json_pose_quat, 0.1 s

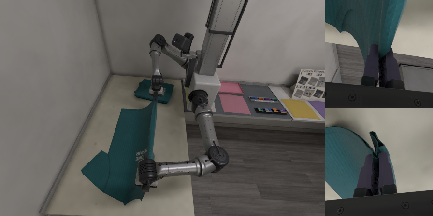R 341 92 167, 3 0 -100, -100 0 -3, 6. L 334 707 167, 3 0 -100, -100 0 -3, 6. Base. Camera 297 921 935, -1 -69 -72, -100 -5 7
{"right": {"position": [0.341, 0.092, 0.167], "rotation": [0.011, -0.707, 0.708, -0.008], "gripper": 0.006}, "left": {"position": [0.334, 0.707, 0.167], "rotation": [0.013, -0.708, 0.706, -0.010], "gripper": 0.006}, "base": [0.000, 0.000, 0.000]}

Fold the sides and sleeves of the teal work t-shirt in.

{"right": {"position": [0.324, 0.092, 0.148], "rotation": [0.014, -0.707, 0.707, -0.011], "gripper": 0.007}, "left": {"position": [0.318, 0.707, 0.148], "rotation": [0.017, -0.708, 0.706, -0.013], "gripper": 0.007}}
